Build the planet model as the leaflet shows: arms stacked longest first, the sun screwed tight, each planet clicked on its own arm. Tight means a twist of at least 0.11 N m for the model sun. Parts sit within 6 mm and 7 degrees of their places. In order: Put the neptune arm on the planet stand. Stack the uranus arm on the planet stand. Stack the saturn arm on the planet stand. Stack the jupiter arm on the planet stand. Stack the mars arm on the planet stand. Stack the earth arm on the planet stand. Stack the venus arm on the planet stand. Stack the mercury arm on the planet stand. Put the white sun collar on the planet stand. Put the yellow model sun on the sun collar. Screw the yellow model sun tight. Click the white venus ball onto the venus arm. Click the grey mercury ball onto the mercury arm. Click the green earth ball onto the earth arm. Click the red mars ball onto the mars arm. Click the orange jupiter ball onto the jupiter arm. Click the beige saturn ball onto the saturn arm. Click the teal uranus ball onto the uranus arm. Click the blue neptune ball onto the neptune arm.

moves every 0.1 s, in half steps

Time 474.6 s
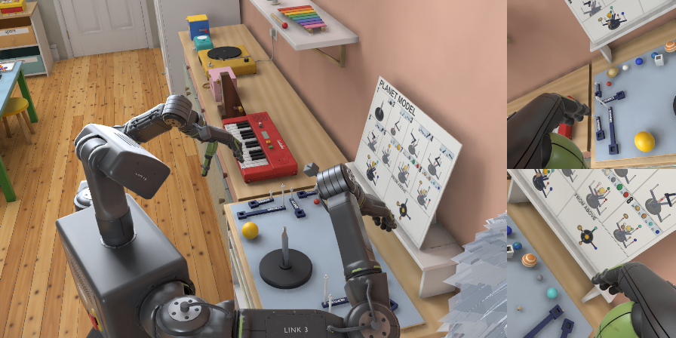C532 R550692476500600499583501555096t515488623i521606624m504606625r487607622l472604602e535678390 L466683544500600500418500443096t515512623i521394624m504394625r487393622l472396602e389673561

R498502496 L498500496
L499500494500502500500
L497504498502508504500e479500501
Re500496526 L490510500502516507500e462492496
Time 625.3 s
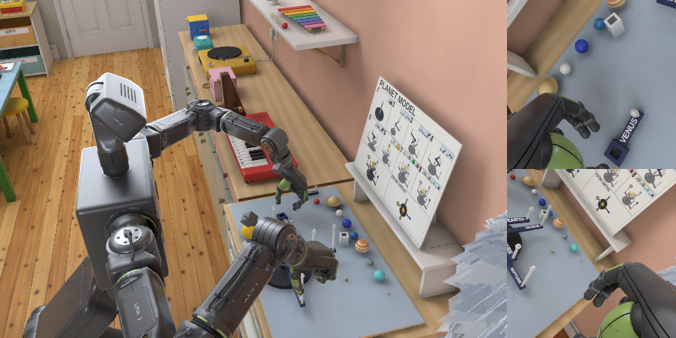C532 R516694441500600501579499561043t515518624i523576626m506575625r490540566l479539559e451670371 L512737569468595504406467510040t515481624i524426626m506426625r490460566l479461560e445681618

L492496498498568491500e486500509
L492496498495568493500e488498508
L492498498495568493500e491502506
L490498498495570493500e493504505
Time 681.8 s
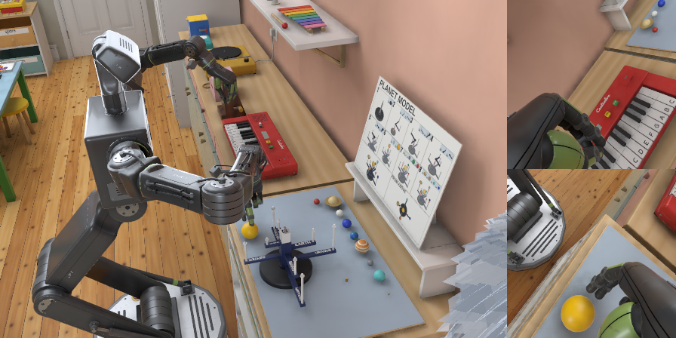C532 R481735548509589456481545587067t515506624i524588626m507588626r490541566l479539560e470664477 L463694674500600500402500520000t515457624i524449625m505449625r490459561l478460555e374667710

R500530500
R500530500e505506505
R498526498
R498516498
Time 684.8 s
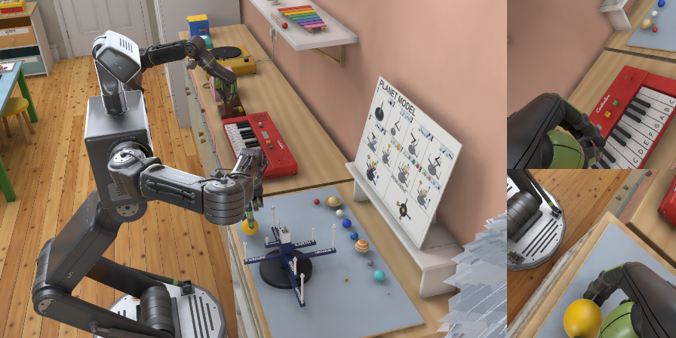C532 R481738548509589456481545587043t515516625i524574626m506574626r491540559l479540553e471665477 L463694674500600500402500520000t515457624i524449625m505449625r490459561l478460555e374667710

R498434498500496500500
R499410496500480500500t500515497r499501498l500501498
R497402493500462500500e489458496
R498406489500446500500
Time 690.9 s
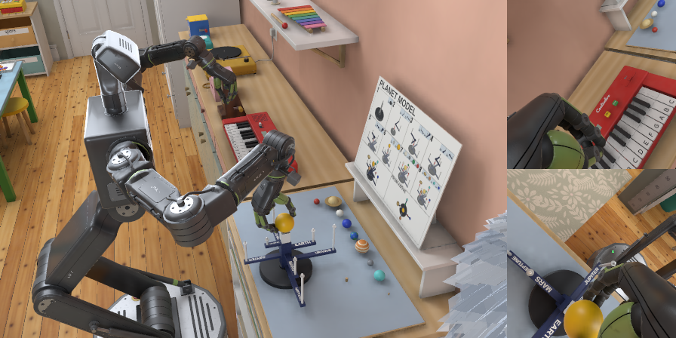C532 R504706508544589514414546476044t514514624i524573625m506573625r490543556l478542551e453664460 L463694674500600500402500520000t515457624i524449625m505449625r490459561l478460555e374667710

R501502515500608502500e510492508
R503504515500616500500e509492508
R507504514500618500500
R510502512500618500500
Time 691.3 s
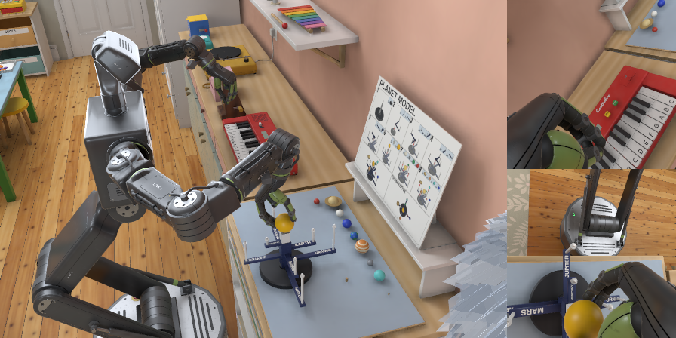C532 R504706510539589477424545547044t514514624i524573625m506573625r490543556l478542551e455662462 L463694674500600500402500520000t515457624i524449625m505449625r490459561l478460555e374667710

R512502509502618500500
R515502505502618500500
R516502503500620500500e495492497
R515504499500620500500
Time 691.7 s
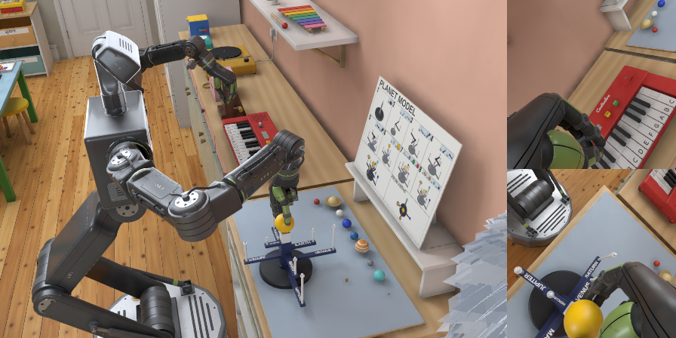C532 R506706511507589456487545588044t514515624i524573625m506573625r490543556l478542551e455662462 L463694674500600500402500520000t515457624i524449625m505449625r490459561l478460555e374667710

R515502495500618500500
R514502493502618500500
R513502488502618500500
R509502486500618500500t501513498e486498491
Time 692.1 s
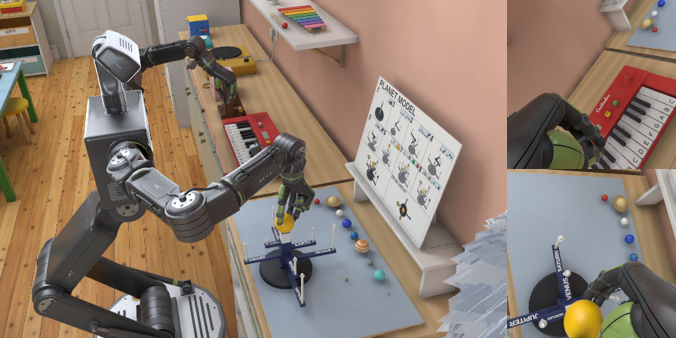C532 R507706511470589467558545568044t514515624i524573625m506573625r490543556l478542551e453662461 L463694674500600500402500520000t515457624i524449625m505449625r490459561l478460555e374667710

R507504485500618500500e486496491
R504502482500618500500e486498491
R500502482500620500500
R496502483500618500500
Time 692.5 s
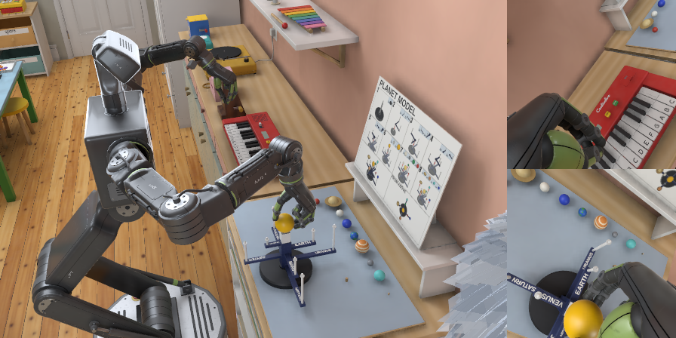C532 R508706509455589502589545499044t515514624i524573625m506573625r490543556l478542551e450662459 L463694674500600500402500520000t515457624i524449625m505449625r490459561l478460555e374667710

R493502484500618502500
R491502486500618502500
R486502487500618502500e493496496
R486502491500618502500e496490499
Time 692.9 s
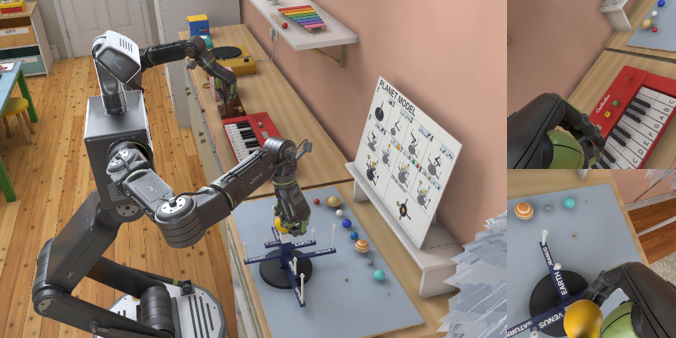C532 R507706507471588537556547432044t515514624i524573625m506573625r490543556l478542551e449662458 L463694674500600500402500520000t515457624i524449625m505449625r490459561l478460555e374667710

R483502494500620502500
R482502498498618502500
R484502501500614502500
R487502503500598502500
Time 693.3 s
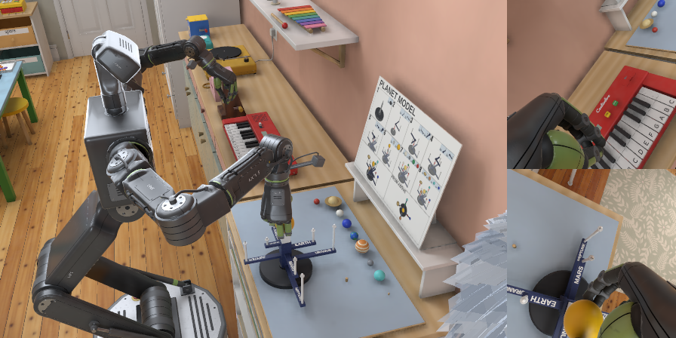C532 R506706507509588546484547413044t515514624i524573625m506573625r490543556l478542551e449661458 L463694674500600500402500520000t515457624i524449625m505449625r490459561l478460555e374667710

R489502504500576502500
R493502503500544502500
hold
R498502500500502500500
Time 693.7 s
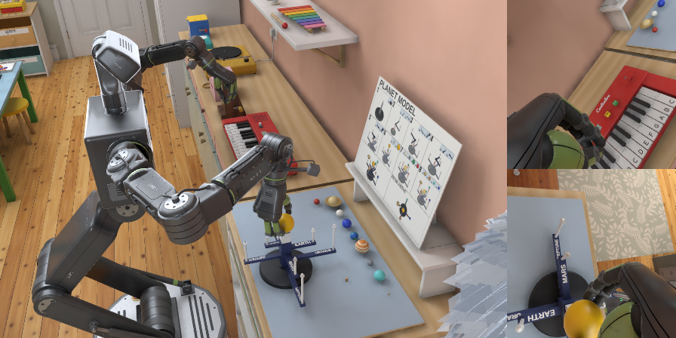C532 R505706507524589540453546424044t515514624i524573625m506573625r490543556l478542551e451661459 L463694674500600500402500520000t515457624i524449625m505449625r490459561l478460555e374667710

hold
R500502500t500510499i499497499m500496499
R503504505500494500500t500504500i500499500m500499500
R507504508500486500500t500499500i500501500m500501500
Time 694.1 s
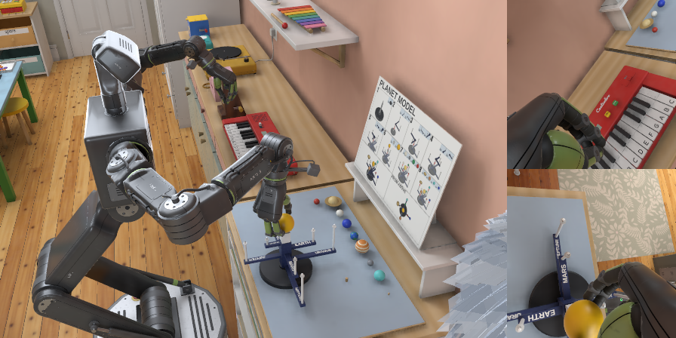C532 R505707507523589540455546424045t515514624i524574625m506573625r490543556l478542551e451661459 L463694674500600500402500520000t515457624i524449625m505449625r490459561l478460555e374667710

R507504506500464500500t500497500i500503500m500503500e502494502
R509504504500438500500t500495500i500505500m500504500e498496500
R510500502500410500500t500493500i500510500m500510500r500498504l500500503e493504494
R510498500500390500500t500497500i500510500m500510500r500499504l500499503e491502494
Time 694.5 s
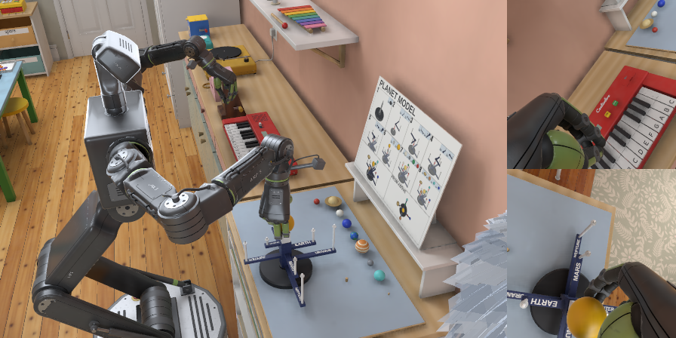C532 R506707508504589546491546412055t515509624i524580625m506579625r490542556l478541551e450661459 L463694674500600500402500520000t515457624i524449625m505449625r490459561l478460555e374667710

R508498502500382500500t500500501i500505500r500498507l501498506
R507498504500380498500t500502500m500501500l500499504
R505498505500380498500i500498500r500500504l500500503
R505498507500382498500i500499500r500500502l500500502
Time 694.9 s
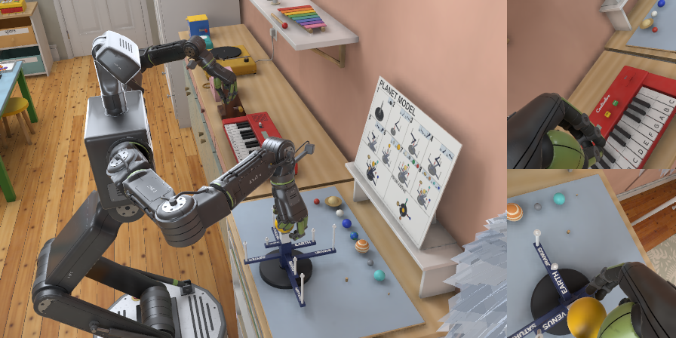C532 R507707509468589533563546437061t515509624i524585625m506585625r490540563l478540557e449662458 L463694674500600500402500520000t515457624i524449625m505449625r490459561l478460555e374667710

R502498509500380500500r500500502e500498500
R500500508500380500500
R500498508500382498500r500500502l500500501
R498498510500382498500
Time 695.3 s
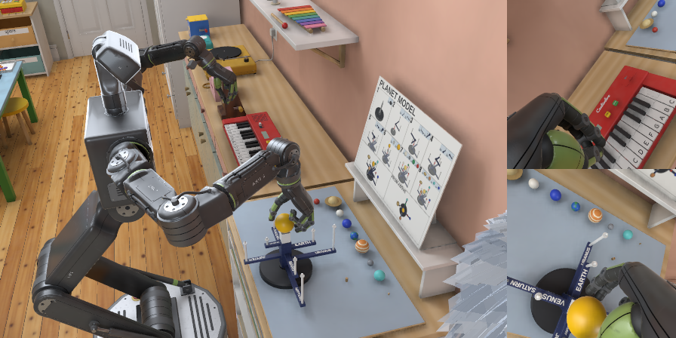C532 R507707509454589497588546509060t515509624i524584625m506585625r490540565l478540558e450662459 L463694674500600500402500520000t515457624i524449625m505449625r490459561l478460555e374667710

R494498509500382498500
R492498507500380498500l501499501e512496509
R490498506500380498500e510492508
R491498504500380500500
